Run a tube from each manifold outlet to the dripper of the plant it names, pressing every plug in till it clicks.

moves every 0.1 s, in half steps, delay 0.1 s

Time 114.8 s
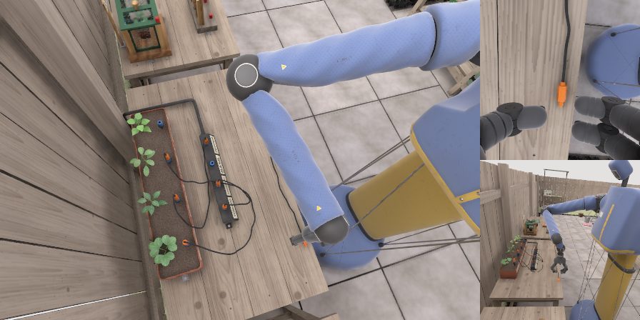C568 R578769281500600500595500532027t500475658i515524660m485524660e517647361

hold
hold
hold
hold
R502504498500502500500
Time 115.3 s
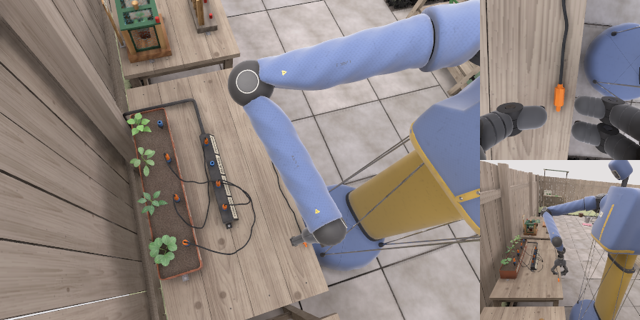C568 R578772281501600500595500532027t500475658i515524660m485524660e517648360

R500512498498502500500
R500524498496502499500
R502536498494502499500
R502552498496502499500
R502560498498502500500
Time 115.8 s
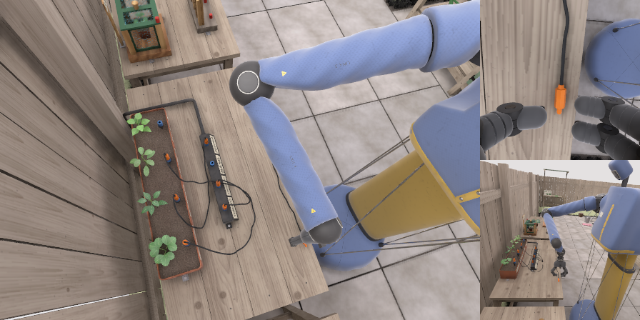C568 R578778281501600497595499530027t500475658i515524660m485524660e519654364

R504552499
R502538498
R502526498
R502518498
hold
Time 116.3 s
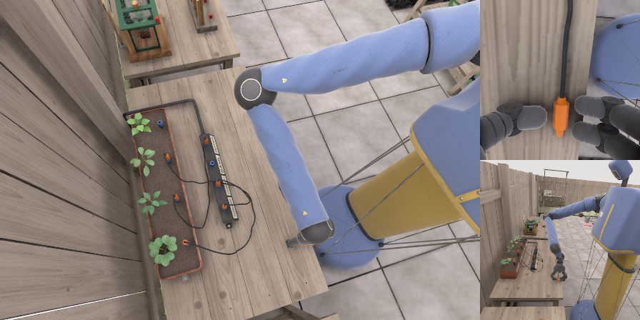C568 R578790280502600497596499529027t500475658i515524660m485524660e522661365

hold
Rt500503501i500497501m500496500
Rt500504501i500496501m500495500
Ri500496501m500495500
Rt500503500i500496501m500495500
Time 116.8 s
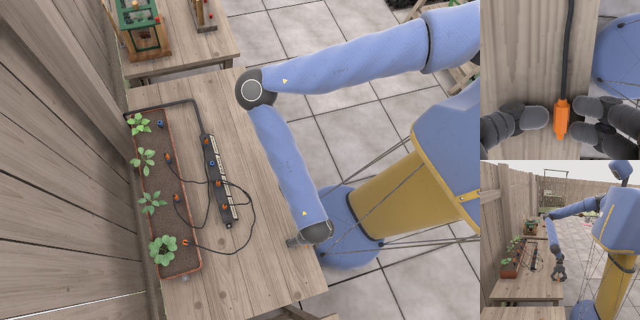C568 R578790280502600497596500529020t500478659i515521660m485520660e522661365

R504502501t500503500i500495500m500495500
Rt500503500m500495500
Rt500503501i500496501m500495500
Rt500499500i500501500m500499499
Rt500507496i500494497m500493496
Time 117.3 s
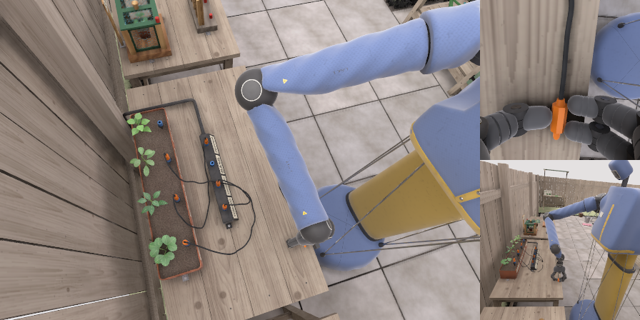C568 R578790280501600497596500529013t500480659i515517660m485515661e522661365

Rt500516490i500487493m500486492
Rt500522486i500482490m500481489
Ri500483491m500483490
Rt500522487i500482491m500481490
hold
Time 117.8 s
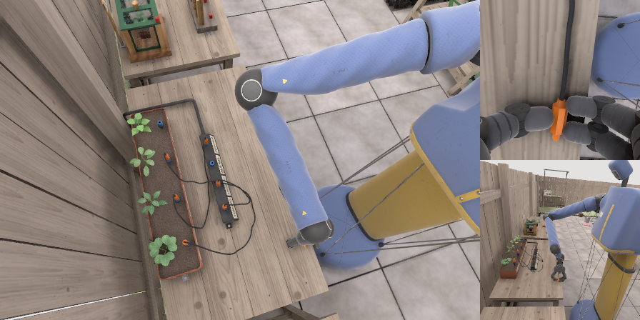C568 R578791280502600497596499529009t500483657i515515658m485514659e522661365

hold
R500480500e493484503
R496458501e487468505
R481428502t500520487m500482490e479448514
R468406508500504500500t500517490i500485493m500485492e474432527
R450398516498520502500t500516490i500486493
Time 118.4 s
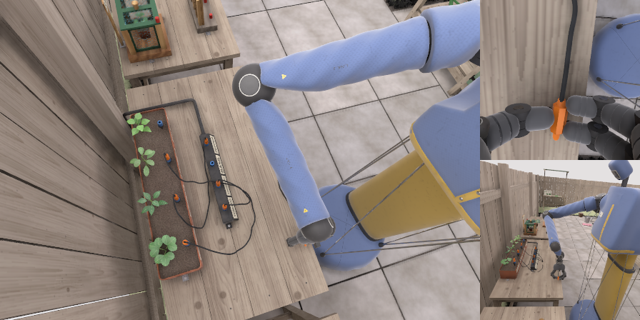C568 R575780281501600496596500529009t500483657i515515659m485514660e518651368

R438406526496538501500t500518489i500484492m500484491
R435422530490556498500t500520487i500482490m500482489
R439438530484566497500t500521486i500481490m500481489
R445452532480572496500e512480631
R449458531478574496500e521486631
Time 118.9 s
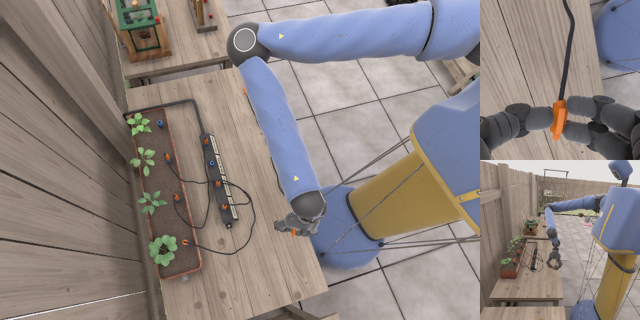C568 R559759288499599486599499485009t500483657i515515659m485514660e516640395

R453464529477572491500e530494635
R455470530476572489500e540502637
R457476532474572487500e548504638
R459476532472570486500e555504633
R461478533471568484500e561504631
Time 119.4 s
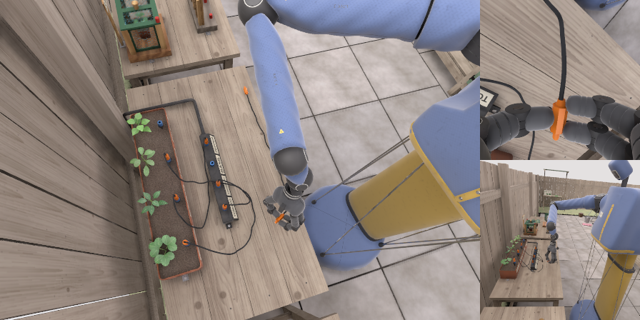C568 R546751296493594468568481429009t500483657i515515659m485514660e526640427

R460482535471568482500e565504623
R462484535469568480500e570504618
R463486533468566477500e570500608
R464488536466566477500e573498604
R464488536464564476500e574498597
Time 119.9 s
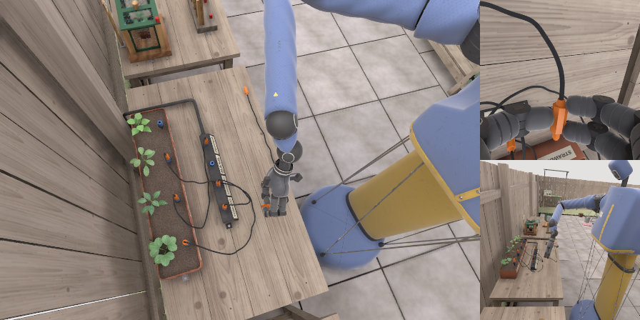C568 R535747305484586451510452413009t500483657i515515659m485514660e543640454

R466490538462564474500e572496588
R464492538460562474500e570496579
R464494538458560473500e566496568
R465496540457560473500e560494559
R465498540455558472500e555500550
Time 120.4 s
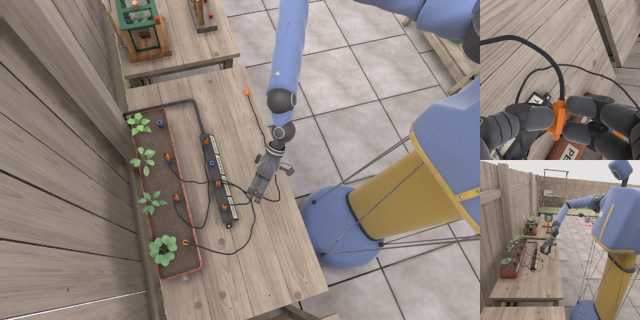C568 R525744315471571436452431445009t500483657i515515659m485514660e559639472

R465500542455556472500e549506540
R465504544453554472500e542508533
R467504544450554474500
R467506544448552475500
R464510546446550477500
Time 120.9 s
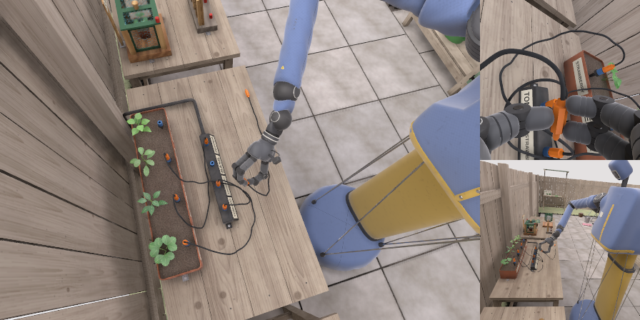C568 R514745327453552429422438507009t500483657i515515659m485514660e569641480

R462514547443550478500
R461516551443548480500
R461520553440544484500e511560484
R456526556439544488500e507572475
R449538561441540490500
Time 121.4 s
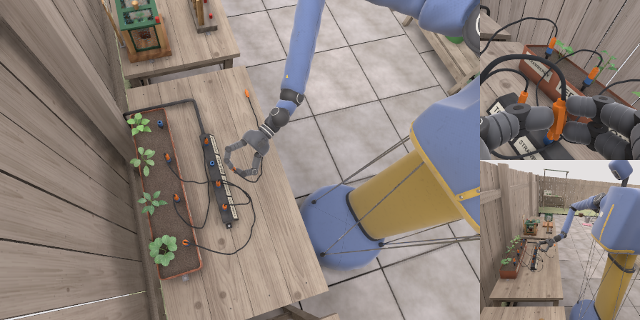C568 R502748341431527433427473563009t500483657i515515659m485514660e573653478

R443550562446536495500
R440562555461526502500
R441570539478516506500
R453560519e494558458
R469544500
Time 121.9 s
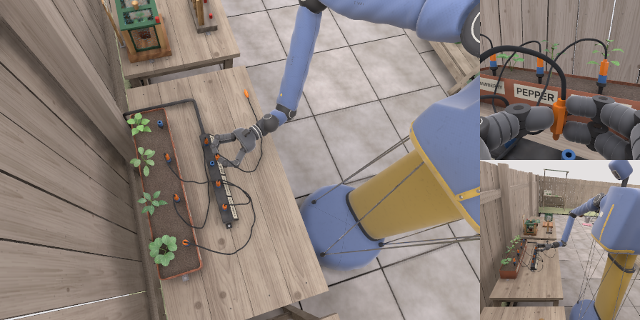C568 R486762356418506443443501582009t500483657i515515659m485514660e574673468

R487522491
R499508496t500520488i500482490m500482490
Rt500518489i500484491m500484491
R502498498500502500500t500515492i500487493m500487493
hold
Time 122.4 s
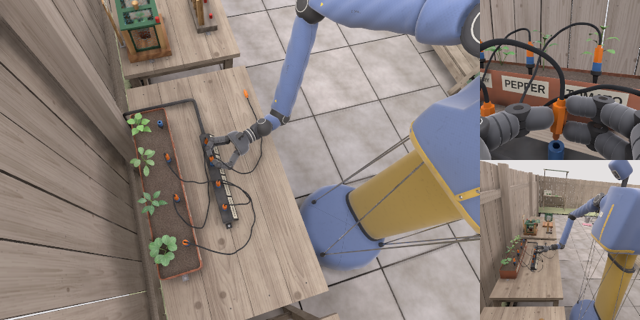C568 R483766355417506444444501583009t500483658i515515659m485514660e574675466

Rt500515491
hold
hold
hold
R504498499504500503500
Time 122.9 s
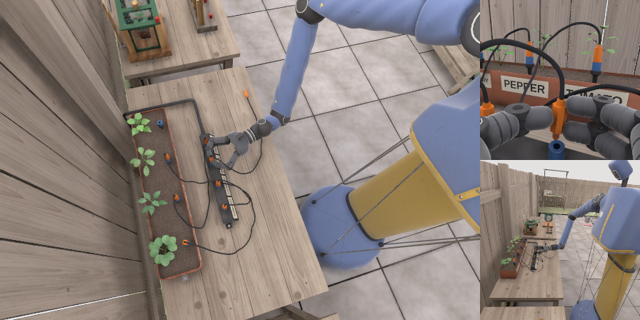C568 R483766355417506444444501583009t500482658i515515659m485514660e574676466

R504502499507500506500
R502504498509498506500
R502504498509498506500
R502504498
R504508499
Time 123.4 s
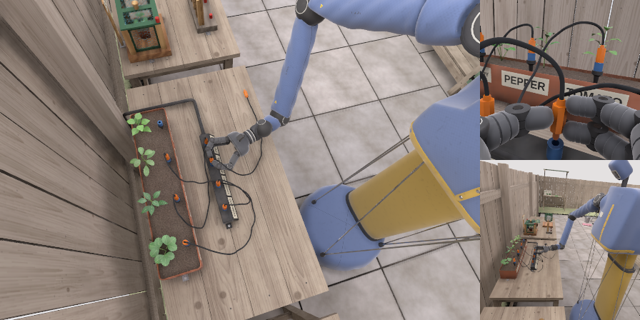C568 R483768355417506444444493582009t500482658i515515659m485514660e574677465

R502508498
R502508498
R502508498t500518489i500485492m500485492
R502510498t500520488i500483491m500483491
R504514499t500522486i500481489m500481490
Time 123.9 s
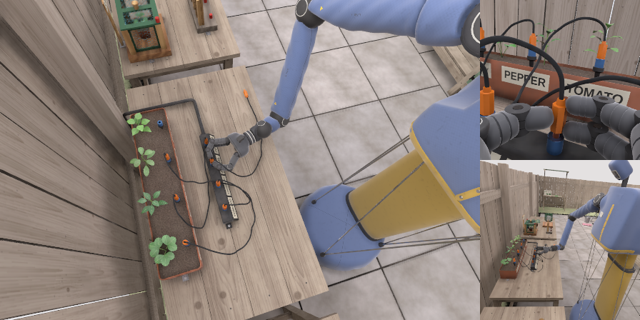C568 R483770355417506444444493582009t500482658i515515659m485514660e574678464

R504514499t500523485i500480489m500480489
R504516499
R504520499502500500500i500481490
R504524499
R502524498
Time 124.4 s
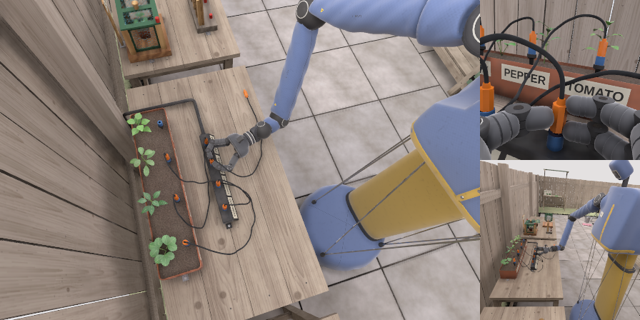C568 R483772355417506444444493582009t500483658i515515659m485513660e574680463

R504526499e499516485
R504530499e499518484
R500500498500500500500
R502498498
hold
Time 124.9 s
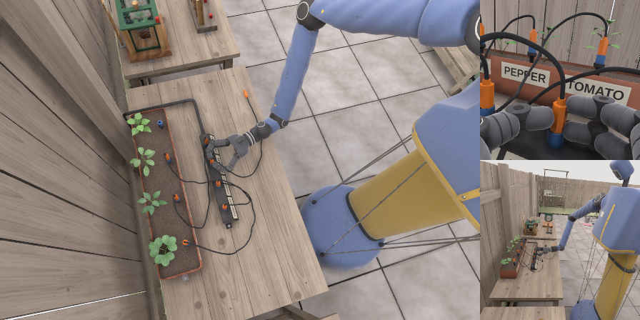C568 R483772355417506444444492582009t500483658i515515659m485513660e574679463

hold
hold
hold
R505498497
R505494497
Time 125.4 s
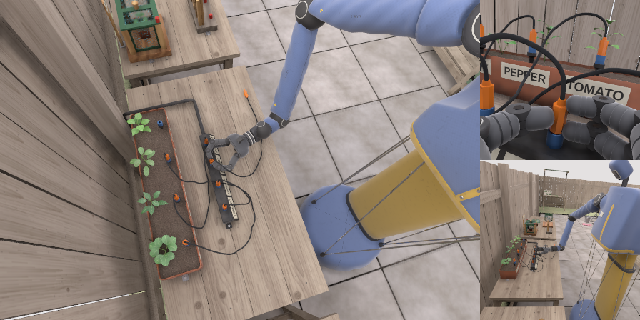C568 R483772355417506444444492582009t500483658i515515659m485513660e574679463

hold
hold
R505498497t500512493i500489495m500489495
Rt500499500i500499500m500499500
R502500498t500498500i500501500m500501500
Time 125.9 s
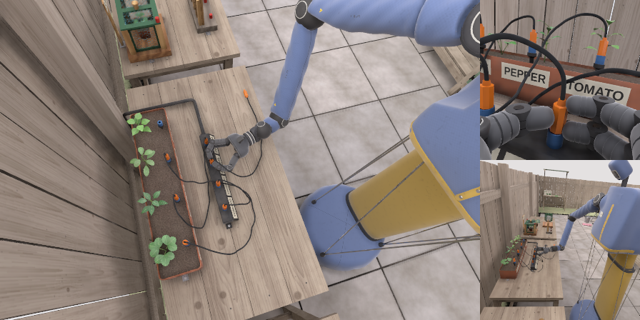C568 R483772355417506444444492582009t500482658i515516660m485513660e574679463

Rt500498500i500502500m500502500
Rt500497499i500503499m500503499
Rt500493499i500508499m500509499
R502498498t500492500i500508499m500510499
Rt500496501i500506501m500508500
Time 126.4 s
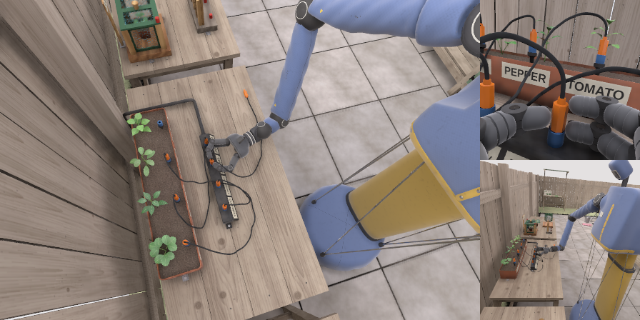C568 R483772355417506444444493582022t500476658i515521659m485520660e574680463

Ri500502501m500503501
R504494501t500501500
R516492509t500501500i500499500m500499500
R534486523500502498500
R558474544
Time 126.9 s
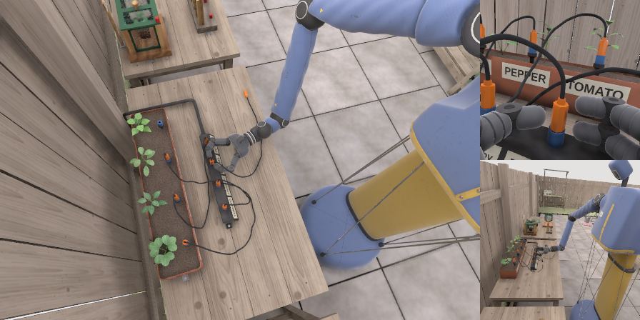C568 R485771357417506444444492583028t500474659i515525660m485525660e576678466

R573462564503500496500
R572454576514500493500e520412571
R563450580527498487500e515380577
R550452577536496485500e513360576
R538458573544492482500e518352571
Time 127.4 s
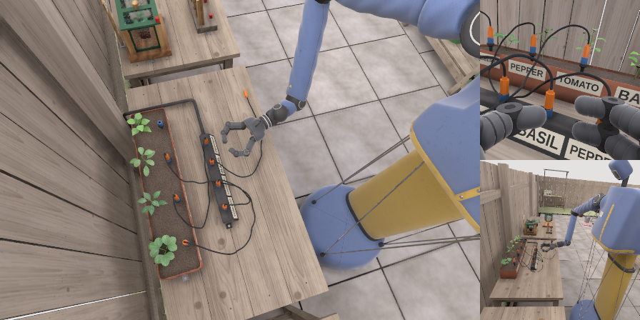C568 R502762375418520447444486582028t500474659i515524660m485524660e581653484

R533464568549488479500
R527466569553484478500
R524468572556480477500
R522472574556476475500
R520478571554474474500
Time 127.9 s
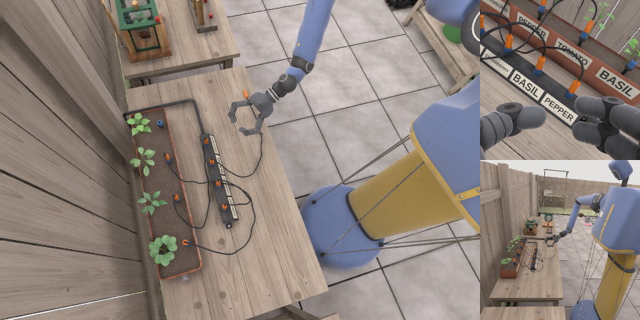C568 R510755394431557456431464562028t500474659i515524660m485524660e590616497

R518484573553472472500
R516488575551468469500
R513492578549464469500
R512498584548462467500
R513506588546460464500
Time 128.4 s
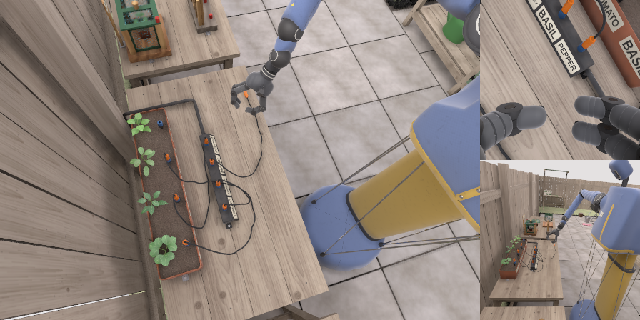C568 R515753414458587473410464522027t500474659i515524660m485524660e597601501

R512516594542456462500
R513530597539456461500
R513548598534460464500
R513564597527466469500
R513580578516478481500
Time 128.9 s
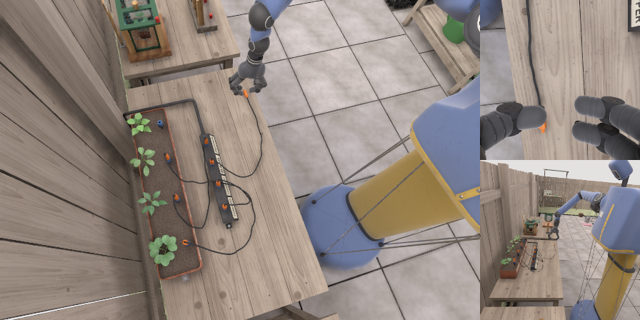C568 R519762439494600495403493478027t500474659i515524660m485524660e589610497

R513588558508490491500
R509576535e486550487
R505554515
R503534505
hold
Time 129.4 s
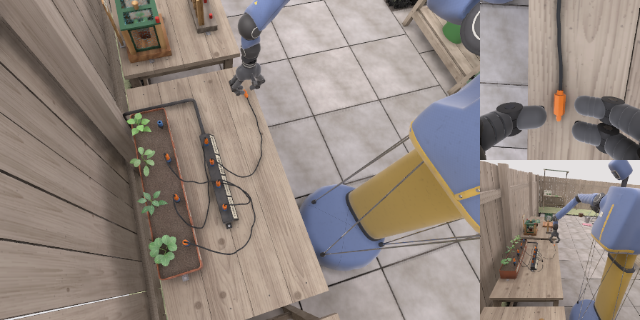C568 R521781450501600500404501471027t500474659i515524660m485524660e586620495

R500496498
hold
R502498498
R500512500500498500500
R498524502
